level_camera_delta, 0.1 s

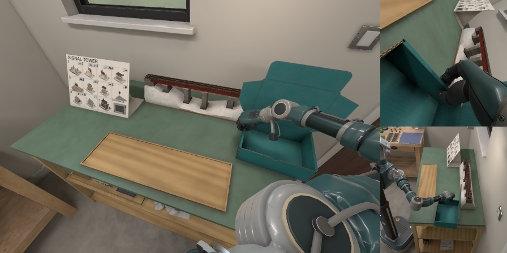R 259 539 505, 12 94 32, -93 -1 37, 6, tips 15 35 124, 23 57 124, 6 55 126, -10 41 57, -21 40 52. Base. Head -42 46. Camera 610, 0 72 69, 100 0 0

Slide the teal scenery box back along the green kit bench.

R470499506500499500494t501511497i500499500m499493497r500500500l500500500 B500500500
